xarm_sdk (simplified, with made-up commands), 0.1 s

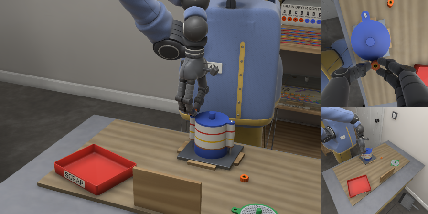R 542 -84 172, 1 0 -100, 88 -48 1, 14, tips 0 -19 176, 15 17 178, -15 16 178. Base. Camera 2094 103 874, -90 -17 -41, -18 98 -1
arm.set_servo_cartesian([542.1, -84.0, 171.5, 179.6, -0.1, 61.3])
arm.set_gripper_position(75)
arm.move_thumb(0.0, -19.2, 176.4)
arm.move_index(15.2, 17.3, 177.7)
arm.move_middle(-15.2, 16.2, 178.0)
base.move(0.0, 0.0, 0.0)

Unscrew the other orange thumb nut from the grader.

arm.set_servo_cartesian([542.2, -84.1, 171.2, 179.7, -0.1, 83.7])
arm.set_gripper_position(1)
arm.move_thumb(0.0, -5.0, 170.6)
arm.move_index(15.2, 7.6, 174.0)
arm.move_middle(-15.2, 6.4, 174.3)
base.move(0.3, 0.1, 0.0)
